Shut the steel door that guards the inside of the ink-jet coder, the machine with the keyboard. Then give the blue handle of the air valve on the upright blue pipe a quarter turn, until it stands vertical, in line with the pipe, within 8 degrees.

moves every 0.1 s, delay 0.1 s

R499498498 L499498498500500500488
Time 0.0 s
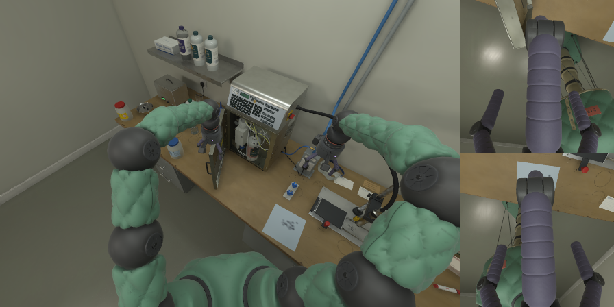C552 R594658358500600500599500511102e581560279 L482667385500600500599500512102e451574309

R500500500501501500500 L495500499501500498500
R502502502504503500500 L488503501503500496466
R504505506507505501500 L477508504505500492500
R506507509511508502500 L466513506507500488460
R508510511513510503500 L458516509509500484477
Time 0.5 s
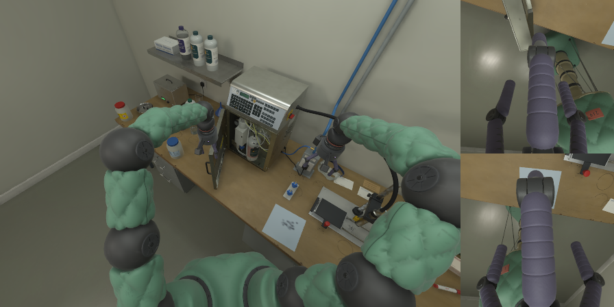C552 R595659359499600505600500508102e581560278 L477669386505600503599494511064e447573308

R510512513515512505500 L455519511510500482471
R511514514516512506500 L457520512511500483500
R512514515516513506500 L461520513510500484477
R513514516517513505500 L467520514509500485500
R514515516517513504500 L472521515508500486500
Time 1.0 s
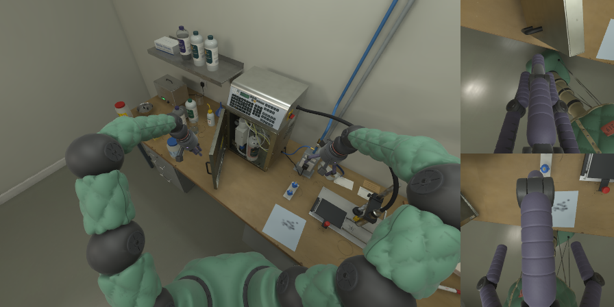C552 R600666366495596527599508491102e584561277 L461678391530594517595469509016e431575306

R515515518517513502500 L481524518508500487500
R516516518517514500500 L492526522509499486500
R517517519517514498500 L506526521509500486500
R518518518516515497500 L518522518508500487500
R518518518516515496500 L527514511508500488500
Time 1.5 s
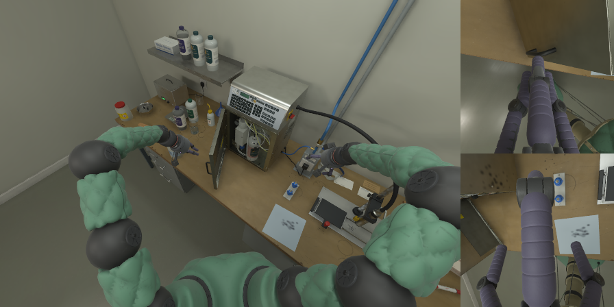C552 R607673374501586551595514474102e587564278 L456689400548583528586449504016e423586310

R518518518515515496500 L534507504507499489500
R518518518516515497500 L536503497505500492500
R518517518516515497500 L535500494503500495500
R517517517517514498500 L537498492
R517517517517514498500 L543498490501500498500
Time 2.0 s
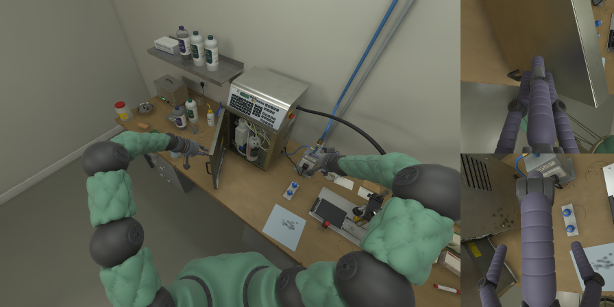C552 R615681383518572567588518456102e589571284 L470693401558574534579439500016e425590314

R517516517517514498500 L552498491
R516517518517514498500 L561498493501500498500
R516516517518513498500 L566498497501500498500
R515516517518512497500 L568499501502500498500
R515515517519512497500 L567499506502500498500
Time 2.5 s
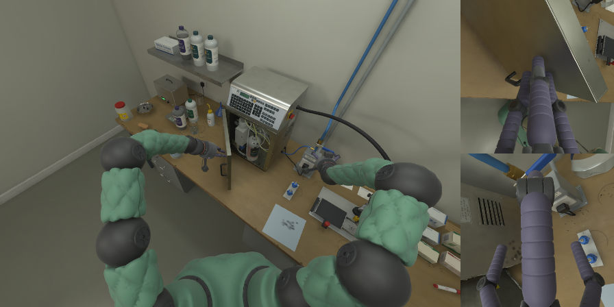C552 R623689390534554577579528445102e592583293 L494692399559573535578437499016e435589316

R515515516519512497500 L566499510502500497500
R514514516519511496500 L564498515
R514514515519510496500 L563498520501500497500
R513513515519510495500 L560497524502500497500
R513513514520509494500 L557498527
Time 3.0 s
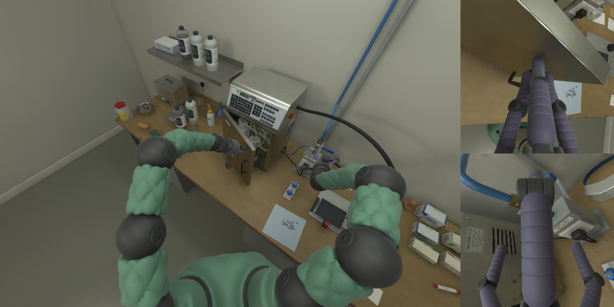C552 R630696398550530582571540442102e594600303 L522693405562570536576435498016e453594321

R512511513519508494500 L549498527502500498500
R510510511517507494500 L541498525
R508507508514506495500 L531497522501500498500
R505504505511504496500 L524497519
R502501502507502497500 L518497516
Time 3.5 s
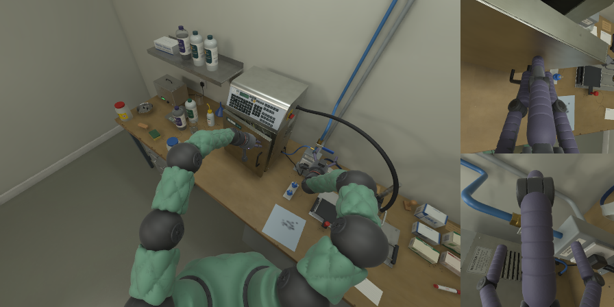C552 R635702403560505580568549446102e594620311 L542693416563568537574433497016e467605325

R500499500504501498500 L514498512501500499500
L509498507
R500498499
L500498500
R499498499
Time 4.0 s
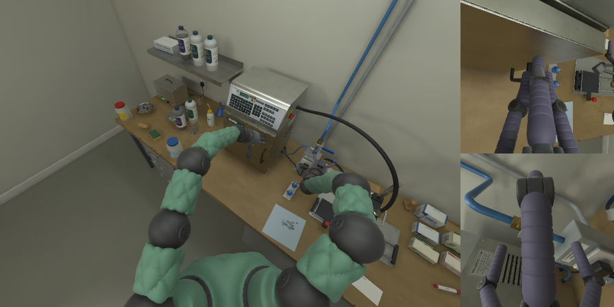C552 R635702404561500579568550447102e594625313 L547693421564567537573432496016e473612327

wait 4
R498496498 L498496497
R498495497
hold
hold
R499498499
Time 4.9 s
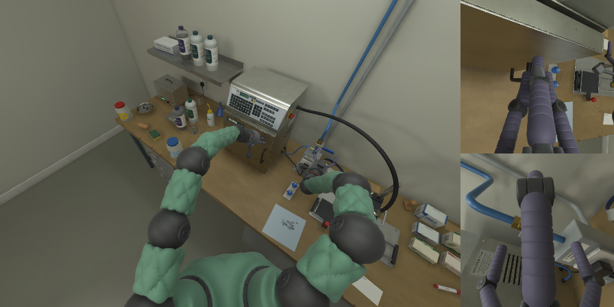C552 R635702403561500579568550447102e594624313 L547692421564567537573432496016e473612327

hold
R499498499500500500482 L498498498
R504498504 L492495495
R511498512500500500464 L484492491498499500524
R517498519 L473487486496498500500
R518498522500500500460 L465484481495498501540
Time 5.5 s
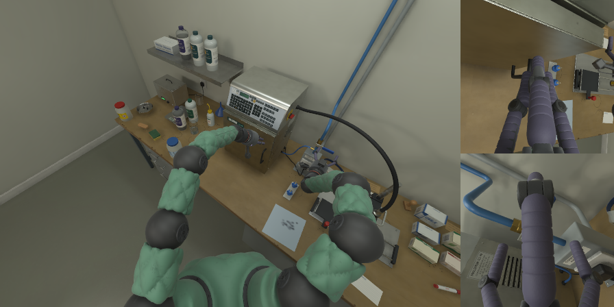C552 R638702406561500579568550447093e594625313 L544691420564568537573432497016e471610327

R516499520499500500460 L461483477494498501540
R513498517499500500460 L461483474494498501540
R509498510500500500460 L467486475495499501540
R504498505500500500466 L474488479496499501540
L484493487497500501540
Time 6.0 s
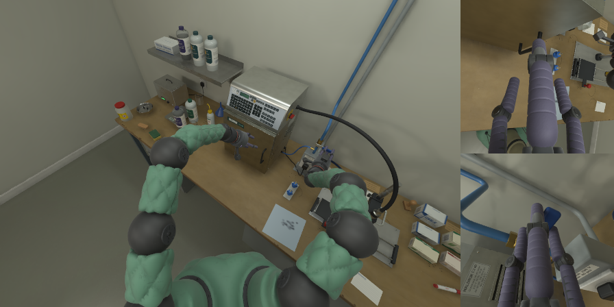C552 R644702414561500579568550447031e595630317 L529685411562571534574433505058e461596323

R503498503 L492497494498500500538
hold
hold
R503496503498500497500
R503493504495500493500
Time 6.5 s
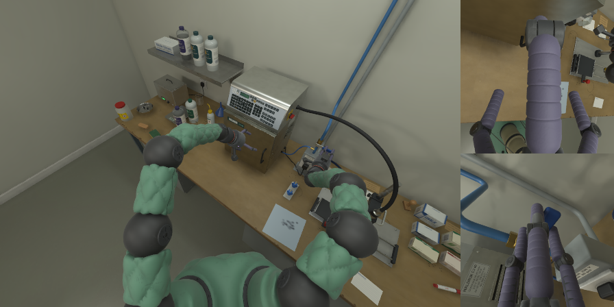C552 R644702414561500579568550447030e596630317 L527684409562572532574433506102e458593322

R502490504491500488500
R501485505487500482500
R500482505484500478500
R500480506483500476500
R499480507483499476500
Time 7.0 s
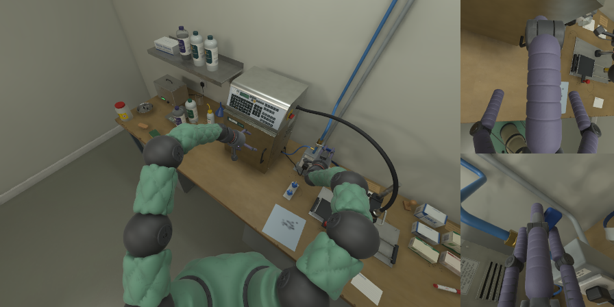C552 R643699414561501579574534442031e595627316 L526684409562572532574433506102e458593322

R498481508483499476500
R497481508483499476500
R496482509483499476500
R495482510484499476500
R494483510484499476500
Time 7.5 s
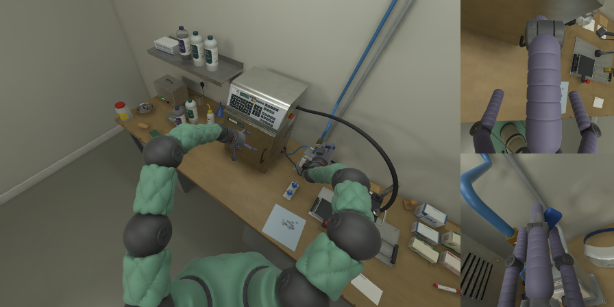C552 R641694416562502579579500438031e594623317 L526684409562572532574433506102e457593322

R494484511484499476500
R493485511483499476500
R492486512483499476500
R492486512484498476500
R491488513484498477500
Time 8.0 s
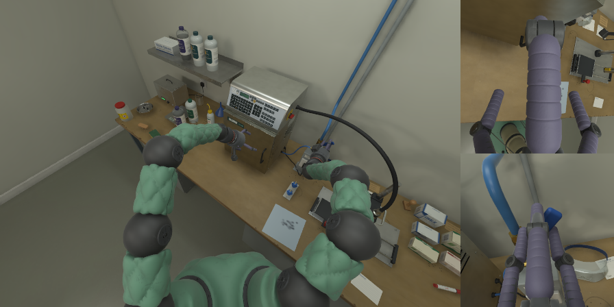C552 R638690418562502578574466442031e592620318 L526684409562572532574433506102e457593322

R490489513484498477500
R490490513484498477500
R489491514484498477500
R489492514483498477500
R489493514483498477500
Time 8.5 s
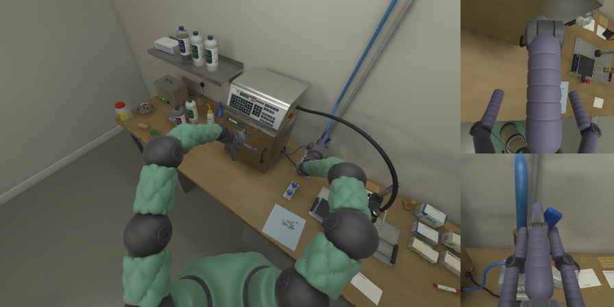C552 R634688421563501578561436452031e589619319 L526684409562572532574433506102e457593322

R489494514484498477500
R489496514484498478500
R490497513486498480500
R491497512488498482500
R493498510491498487500
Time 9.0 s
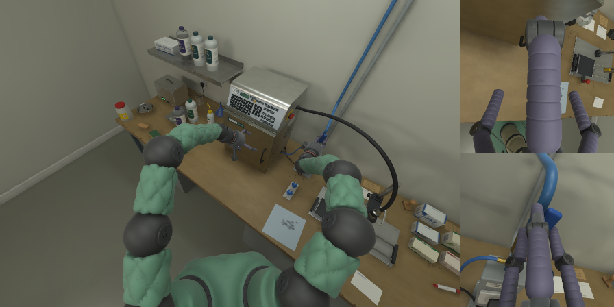C552 R630687425563501578542415468031e587619322 L526684409562572532574433506102e458593322

hold
R497497507496498494500
hold
hold
hold
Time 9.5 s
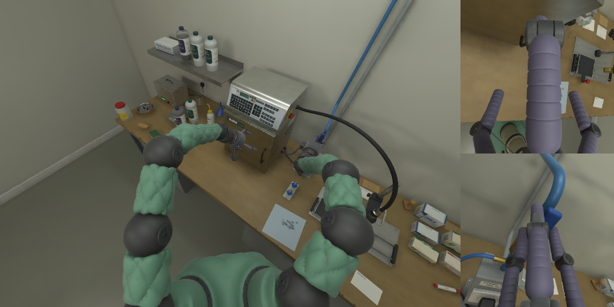C552 R629687425563501578536411472031e586619322 L526684409562572532574433506102e457593322

hold
L499499500
L499499501
hold
hold
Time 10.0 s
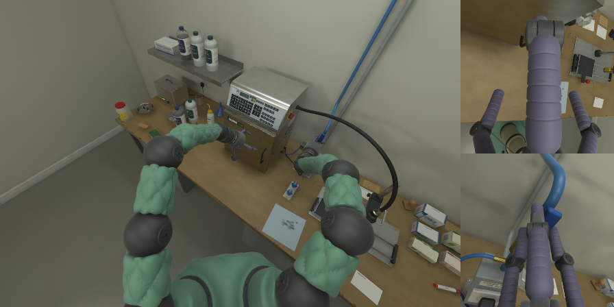C552 R629687425563501578536411472031e586619322 L526684410562572532574433506102e457593323

hold
R498497506498498496540
R498497505498498496540
R497497505498498496540
R496497503498498496540
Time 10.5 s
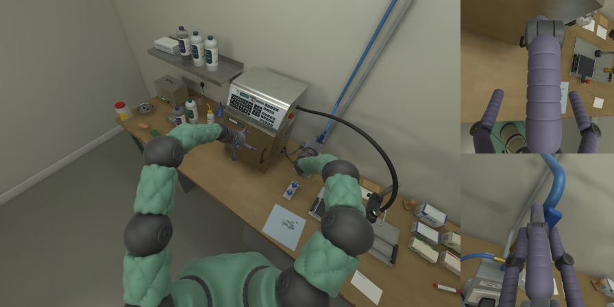C552 R629687425563501578536411472031e586619322 L526684410562572532574433506102e458594323

R492497498498498496540
R488498485499499498540 L499498498
R480496472500499498540
R474496464500500499522 L499497496
R470498461
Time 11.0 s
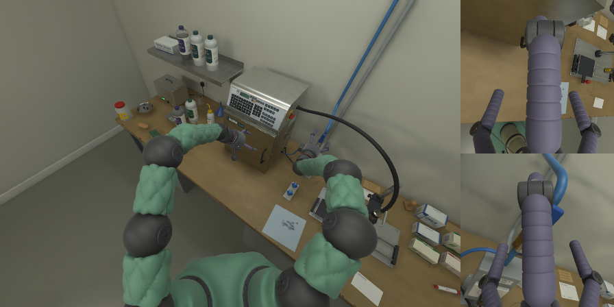C552 R625687420561500579534409474102e586617319 L526684408562572532574433506102e457593321

R470498462
R476499468
R482498476
R490498486
L500498498
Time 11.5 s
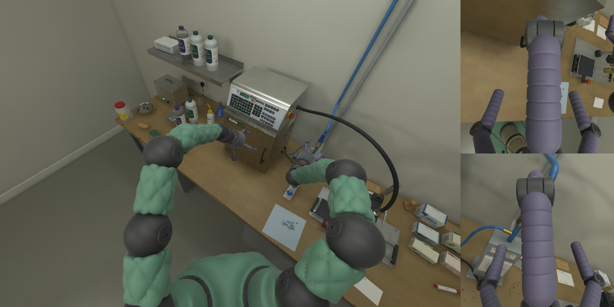C552 R615687407561500579533409475102e584611315 L526684409562572532574433506102e458593321

hold
hold
hold
hold
hold
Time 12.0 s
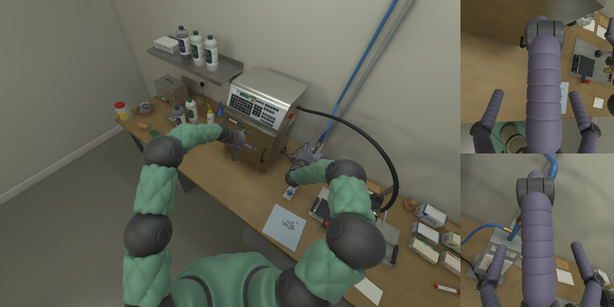C552 R614687406561500579533409474102e583611315 L526684409562572532574433506102e458593321

hold
hold
hold
hold
hold
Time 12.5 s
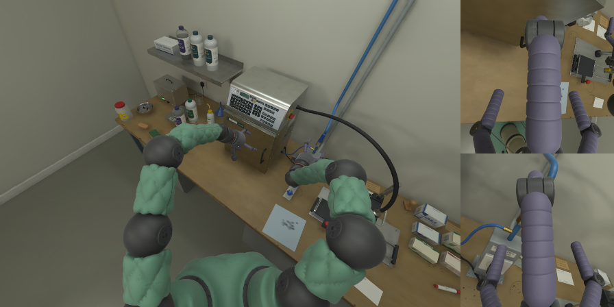C552 R614687406561500579533409474102e583611315 L526684409562572532574433506102e458593321

hold
hold
hold
hold
hold
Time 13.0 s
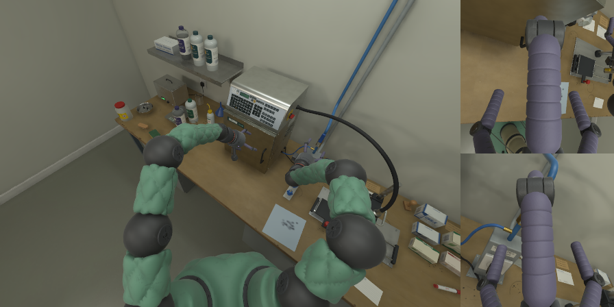C552 R614687406561500579533409474102e583611315 L526684409562572532574433506102e458593321

done
